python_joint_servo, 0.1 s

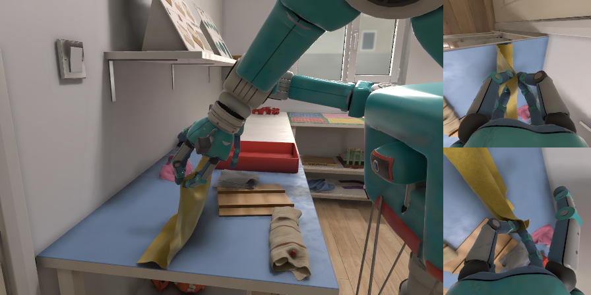R joints 98 41 -68 106 66 -93 157, 532 -76 178, 56 -3 -83, 23 -95 19, 0, tips 0 -5 119, 75 0 122, 0 8 121, -76 0 122. L joints 130 51 -114 110 -96 53 130, 542 129 176, 55 -3 -83, 62 67 39, 0, tips 0 7 121, 5 0 119, 0 -6 120, -8 0 122. Torso joints 295. Base. Camera 405 646 371, 12 -96 -24, -99 -13 0
right.servo_j([1.713, 0.710, -1.192, 1.843, 1.144, -1.617, 2.745])
right.gripper.move(0.000)
right.move_thumb(0.000, -0.005, 0.119)
right.move_index(0.075, 0.000, 0.122)
right.move_middle(0.000, 0.008, 0.121)
right.move_ring(-0.076, 0.000, 0.122)
left.servo_j([2.274, 0.886, -1.983, 1.915, -1.669, 0.932, 2.267])
left.gripper.move(0.000)
left.move_thumb(0.000, 0.007, 0.121)
left.move_index(0.005, 0.000, 0.119)
left.move_middle(0.000, -0.006, 0.120)
left.move_ring(-0.008, 0.000, 0.122)
torso.move(0.295)
base.move(0.000, 0.000, 0.000)

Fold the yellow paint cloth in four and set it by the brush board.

right.servo_j([1.671, 0.697, -1.174, 1.831, 1.243, -1.629, 2.737])
right.move_thumb(0.000, 0.008, 0.110)
right.move_index(0.076, 0.000, 0.121)
right.move_middle(0.000, -0.017, 0.102)
left.servo_j([2.240, 0.876, -1.978, 1.905, -1.536, 0.945, 2.182])
left.move_thumb(0.000, -0.009, 0.109)
left.move_index(-0.018, 0.000, 0.102)
left.move_middle(0.000, 0.018, 0.101)
left.move_ring(0.018, 0.000, 0.101)
torso.move(0.297)
